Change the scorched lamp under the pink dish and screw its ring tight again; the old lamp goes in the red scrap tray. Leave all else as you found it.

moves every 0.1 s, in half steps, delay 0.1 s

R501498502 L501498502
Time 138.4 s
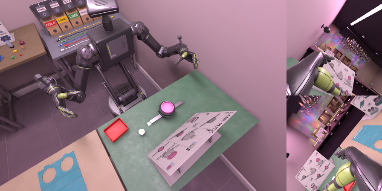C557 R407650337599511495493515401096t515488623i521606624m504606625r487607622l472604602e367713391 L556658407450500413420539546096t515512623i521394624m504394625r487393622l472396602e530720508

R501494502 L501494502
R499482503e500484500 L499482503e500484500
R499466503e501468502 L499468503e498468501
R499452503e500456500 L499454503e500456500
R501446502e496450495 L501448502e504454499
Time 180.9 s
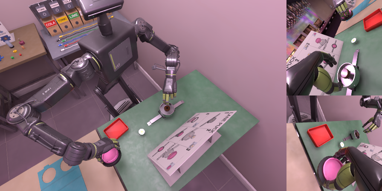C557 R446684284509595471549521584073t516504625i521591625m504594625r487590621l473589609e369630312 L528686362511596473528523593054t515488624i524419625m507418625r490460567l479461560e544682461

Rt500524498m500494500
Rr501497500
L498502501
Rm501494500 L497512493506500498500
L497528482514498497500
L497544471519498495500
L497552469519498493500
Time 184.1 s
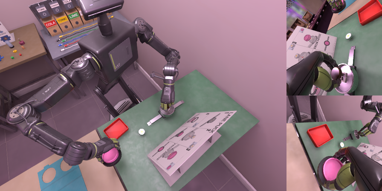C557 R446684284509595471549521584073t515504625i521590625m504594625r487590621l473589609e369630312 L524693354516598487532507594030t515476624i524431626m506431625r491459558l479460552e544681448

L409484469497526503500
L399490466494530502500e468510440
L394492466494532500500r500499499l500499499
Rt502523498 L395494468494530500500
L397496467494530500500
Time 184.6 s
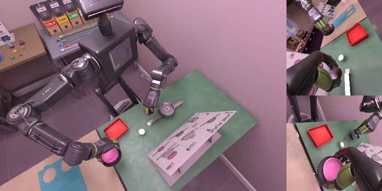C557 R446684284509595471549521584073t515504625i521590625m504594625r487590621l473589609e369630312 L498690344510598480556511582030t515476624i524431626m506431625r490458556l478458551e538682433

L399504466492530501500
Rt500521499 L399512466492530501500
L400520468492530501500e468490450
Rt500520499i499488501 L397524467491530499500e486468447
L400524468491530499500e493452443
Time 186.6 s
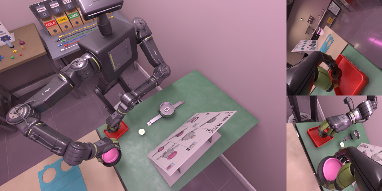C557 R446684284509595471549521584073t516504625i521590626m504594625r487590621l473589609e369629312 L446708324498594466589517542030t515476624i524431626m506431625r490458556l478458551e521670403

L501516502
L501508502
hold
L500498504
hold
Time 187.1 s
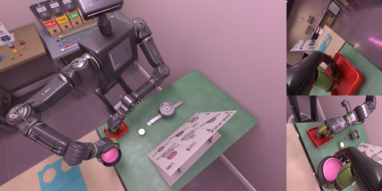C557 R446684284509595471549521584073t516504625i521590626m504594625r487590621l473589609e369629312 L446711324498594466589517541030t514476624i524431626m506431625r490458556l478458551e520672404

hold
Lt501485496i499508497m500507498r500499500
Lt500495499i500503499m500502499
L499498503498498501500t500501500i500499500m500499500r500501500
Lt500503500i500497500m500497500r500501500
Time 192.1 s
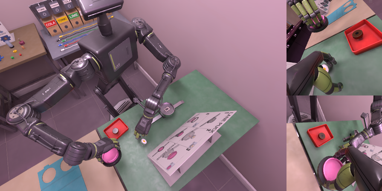C557 R446684284509595471549521584073t515504624i521590626m504594625r487590622l473589609e369629312 L487709321500600500555500583056t515489624i524417625m506418625r490460566l479461560e536659408

L507472506494476507500
L510482503491470510500
L509490501488468513500
Rt500518499 L509494501489468515500
L509494501489466515500
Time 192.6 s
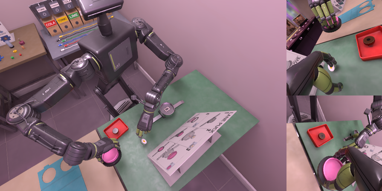C557 R446684284509595471549521584073t516504624i521591625m504594625r487590622l473589609e369629312 L488703321493599492534509593056t515489624i524417625m506418625r490460566l479461560e540661413

L509494501489466517500
L511496500491466516500
L511496500492468518500
L509494501492468518500
L511496502493468520500
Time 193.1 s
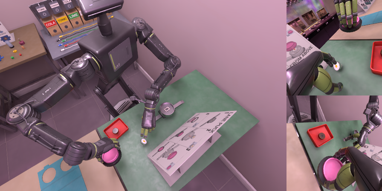C557 R446684284509595471549521584073t515504624i521591625m504594625r487590622l473589609e369629312 L491702320482596480501521598056t515489624i524417625m506418625r490460566l479461560e539670420

L511496500493468520500e485532517
L509496501493468522500
L509494501493470522500
L509496501496470523500
L509496501497470525500
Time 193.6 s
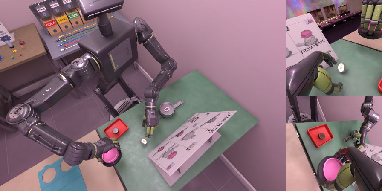C557 R446684284509595471549521584073t515504624i521591625m504594625r487590622l473589609e369629312 L493702319472590468471524593056t515489624i524417625m506418625r490460566l479461560e534680425

L508496499497470525500
L509496501499472524500
L509496501499474524500
L507496502498480518500
L504496500500488511500
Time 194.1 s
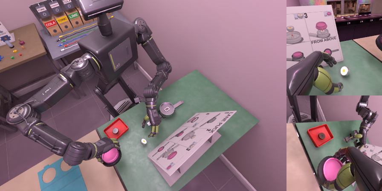C557 R446684284509595471549521584073t515504624i521591625m504594625r487590622l473589609e369629312 L495701318461581456440514579056t515489624i524417625m506418625r490460566l479461560e527688428

L503498501500494506500
hold
hold
hold
L496506489502506499500
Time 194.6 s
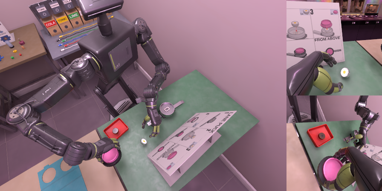C557 R446684284509595471549521584073t515504624i521591625m504594625r487590622l473589609e369629312 L496700317459579454435510575056t515489624i524417625m506418625r490460566l479461560e525689428

Rt501517499i499490500r501499500 L492516475503514501500
L486526463505518502500
L481534458505518502500e499474460
L481532469503512501500e502474467
Rt501516500 L485526482500506500500e505480479
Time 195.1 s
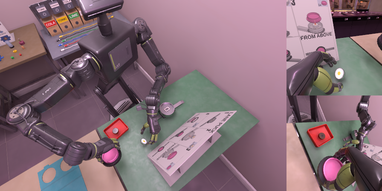C557 R446684284509595471549521584074t516504624i521591625m504594625r487590622l473589609e369630312 L493706310453580462444507583056t515489624i524417625m506418625r490460566l479461560e525685421

Rt501515500 L488516492e503486486
Rt501516500 L493510498e501492491
L496502501e500496494
Le499498496
Rt501518499 L499498503
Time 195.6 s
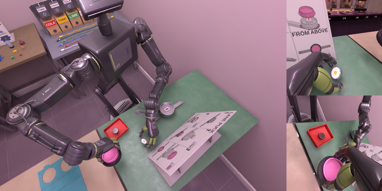C557 R446684284509595471549521584074t516504624i521591625m504594625r488590622l473589609e369629312 L490711307452580463446506584056t515489624i524417625m506418625r490460566l479461560e526682418

hold
Rt501519499i499489500
Rt500518499 Lt500493500i500506500m500506500
L501498502t500487500i500512500m500512500e503494497
Rt500517500i499490501 L501500502498500501500t500488500i500512500m500512500e509490495
L501500502497502499500t500490500i500512500m500511500e509490496
L501500502497502499500t500499500i500501500m500501500e507492497
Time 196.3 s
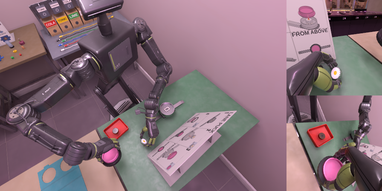C557 R446684284509595471549521584074t516504624i521591625m504594625r488590622l473589609e369629312 L490712307452579463446507584035t515478624i524428625m506428625r490460566l479461560e527681418

Rt501521499i499488500m500495500r500498500 Lt501492498i499502499m500503498r500500498l500499498e505494496
Rt501525498i499485500m500494500 L499500503498502501500t501483495i499505498m500506497r500500497l501500497
Rt501527498i499484500m500493500r500497500 Lt501482495i499508498m500508497l501500497
Ri499485500 Lt501482495i499511498m500510497r500500497l501499497
L501496502497502499500r500500497l501500498
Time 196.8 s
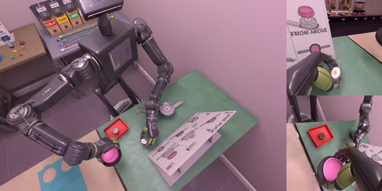C557 R446684284509595471549521584073t516504625i521590626m504594625r487590622l473589609e369630312 L490712306451579462448508585030t515475624i524430625m506430625r490460564l479461557e528680418

L501494502r500500497l500500498
L500486504r500500497l500500498
L500472504
L501460504t501482495r500499497l500499498
L501450504
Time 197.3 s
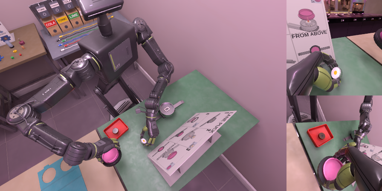C557 R446684284509595471549521584073t516504625i521591626m504594625r487590622l473589609e369630312 L490709306451579462449509585030t515476624i524431625m506430625r491460559l479460553e529679418

L504454511500506496500
L511460517498512490500r499499499l500499499
L519472527494518485500e539468513
L524482534494524479500
L525486537493528477500r500499499
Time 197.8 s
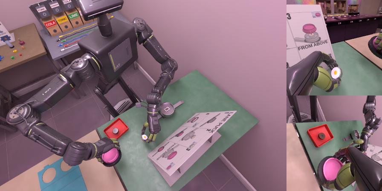C557 R446684284509595471549521584073t516504625i521591626m504594625r487590622l473589609e369630312 L493699310454581464456514589030t515475624i524431625m506430625r490458557l478459551e536673419

L526488539494530479500
L526490539494532479500
L528490539496532478500e537460524
L528488539496532480500
L526488539496532480500
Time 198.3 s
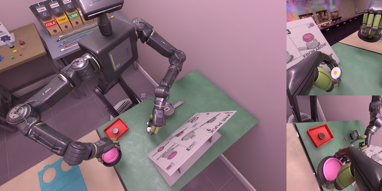C557 R446684284509595471549521584073t516504625i521591626m504594625r487590622l473589609e369630312 L501697320463589471487526596030t515476624i524431625m506430625r490458556l478459551e548663427

L526490539496532480500
L526490539499532481500
L528490539499534481500
L526490539499534481500
L526490539502534482500
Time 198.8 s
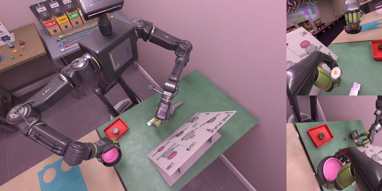C557 R446684284509595471549521584073t516504625i521591626m504594625r487590622l473589609e369630312 L508695330473594479521527594030t515476624i524431625m506430625r490458556l478459551e556650433

L526488539502534482500
L526488539502534484500
L527492541502536484500
L526490539502536484500
L528490539505534485500
